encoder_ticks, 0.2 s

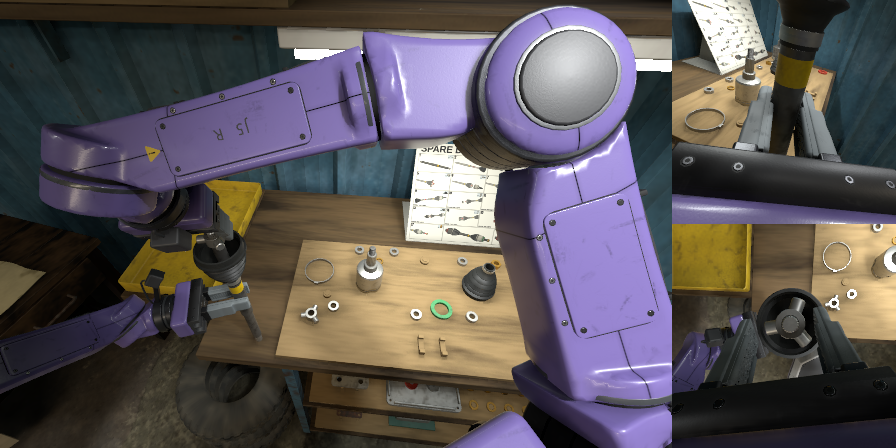R joints 139 5 67 93 82 95 65, 490 26 384, 45 -18 -87, -30 -95 4, 56. L joints 93 33 48 84 55 -73 64, 492 11 191, -16 -99 1, -99 16 1, 25. Torso joints 834. Base. Head -23 45. Camera 125 -32 713, 65 -28 -71, -40 -92 0
3634,2103,2806,3102,2982,3125,2790,56,3102,2424,2596,3000,2675,1215,2778,25,834,0,0,2048,1782,2560

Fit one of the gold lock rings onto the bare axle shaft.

3671,2138,2830,3111,3007,3153,2696,44,3100,2423,2597,2998,2675,1215,2775,15,834,0,0,2048,1783,2560
